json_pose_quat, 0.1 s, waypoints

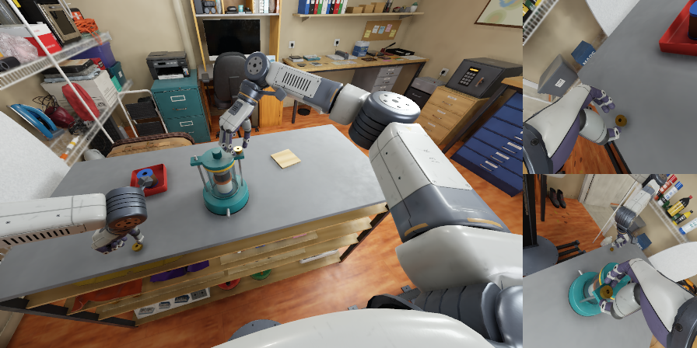R 582 -68 234, 0 0 -100, -42 91 0, 33, tips 15 23 124, 24 71 126, 6 70 125, -10 40 66, -21 39 59. L 449 299 55, -1 0 -100, -26 -97 0, 37, tips 15 -21 125, 23 -73 125, 6 -73 125, -10 -40 66, -21 -39 60. Base. Camera 129 -21 568, 68 -18 -71, -26 -97 0
{"right": {"position": [0.582, -0.068, 0.234], "rotation": [0.000, -0.215, 0.977, 0.001], "gripper": 0.033, "thumb": [0.015, 0.023, 0.124], "index": [0.024, 0.071, 0.126], "middle": [0.006, 0.070, 0.125], "ring": [-0.010, 0.040, 0.066], "little": [-0.021, 0.039, 0.059]}, "left": {"position": [0.449, 0.299, 0.055], "rotation": [0.001, 0.992, -0.130, -0.004], "gripper": 0.037, "thumb": [0.015, -0.021, 0.125], "index": [0.023, -0.073, 0.125], "middle": [0.006, -0.073, 0.125], "ring": [-0.010, -0.040, 0.066], "little": [-0.021, -0.039, 0.060]}, "base": [0.000, 0.000, 0.000]}

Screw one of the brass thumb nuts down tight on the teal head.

{"right": {"position": [0.582, -0.067, 0.234], "rotation": [0.000, -0.469, 0.883, 0.000], "gripper": 0.034, "thumb": [0.016, 0.023, 0.124], "ring": [-0.010, 0.041, 0.065], "little": [-0.021, 0.040, 0.059]}, "left": {"position": [0.449, 0.299, 0.056], "rotation": [0.003, 0.991, -0.136, 0.000], "thumb": [0.015, -0.020, 0.125], "middle": [0.006, -0.074, 0.126], "ring": [-0.010, -0.040, 0.065], "little": [-0.022, -0.040, 0.058]}}
